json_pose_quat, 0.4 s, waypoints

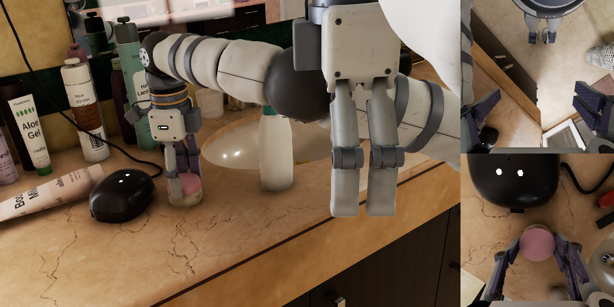R 527 -340 894, 1 -1 -100, -12 -99 1, 60. L 275 -44 1060, 0 0 -100, 0 100 0, 120. Camera 325 285 1241, 15 -89 -43, -99 -12 -10
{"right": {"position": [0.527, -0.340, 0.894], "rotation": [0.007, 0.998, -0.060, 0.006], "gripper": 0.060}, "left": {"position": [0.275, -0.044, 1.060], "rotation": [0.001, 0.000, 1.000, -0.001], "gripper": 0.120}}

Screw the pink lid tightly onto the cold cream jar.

{"right": {"position": [0.528, -0.340, 0.873], "rotation": [-0.001, 0.993, -0.114, 0.002], "gripper": 0.039}, "left": {"position": [0.278, -0.045, 1.060], "rotation": [0.000, 0.000, 1.000, 0.000]}}
